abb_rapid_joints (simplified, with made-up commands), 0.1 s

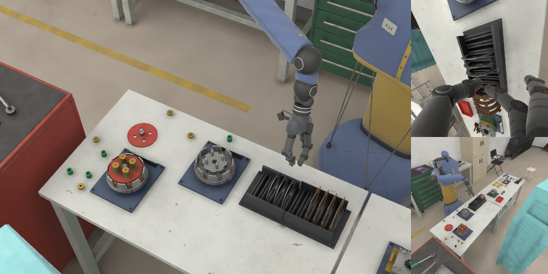R joints 108 27 -100 108 -65 -7 -9, 821 37 192, 40 25 -88, -91 4 -41, 46, tips 0 -5 173, 15 103 172, -15 22 178. Torso joints 591. Base. Camera 1785 642 1749, -42 -45 -79, -71 71 -3
MoveAbsJ [108.0,27.3,-99.7,108.1,-65.5,-7.1,-9.5], v10, fine, tool0;
g_MoveTo 45.6;
Set_thumb [0.0,-5.5,173.2];
Set_index [15.2,102.9,172.3];
Set_middle [-15.2,22.3,178.0];
Set_torso [590.9];
Set_base [0.0,0.0,0.0];

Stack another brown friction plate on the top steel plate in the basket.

MoveAbsJ [106.0,23.0,-96.9,103.6,-66.9,-2.9,5.1], v300, fine, tool0;
Set_thumb [0.0,-5.0,173.0];
Set_index [15.2,103.1,172.2];
Set_middle [-15.2,22.2,178.0];
